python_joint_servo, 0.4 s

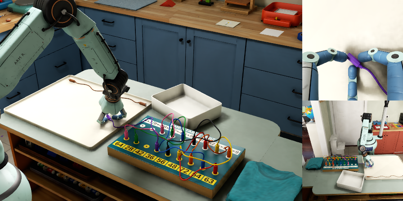R joints 18 37 109 64 35 47, 486 -39 812, 26 42 -87, -45 -75 -49, 24, tips 0 -20 133, 17 10 132, -17 10 132. Torso joints 248. Base. Camera -552 -984 1669, 71 50 -49, 57 -82 -2
arm.servo_j([0.306, 0.642, 1.905, 1.120, 0.616, 0.817])
arm.gripper.move(0.024)
arm.move_thumb(0.000, -0.020, 0.133)
arm.move_index(0.017, 0.010, 0.132)
arm.move_middle(-0.017, 0.010, 0.132)
torso.move(0.248)
base.move(0.000, 0.000, 0.000)

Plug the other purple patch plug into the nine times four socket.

arm.servo_j([0.306, 0.644, 1.905, 1.123, 0.616, 0.814])
arm.gripper.move(0.015)
arm.move_thumb(0.000, -0.015, 0.130)
arm.move_index(0.012, 0.007, 0.129)
arm.move_middle(-0.011, 0.007, 0.129)
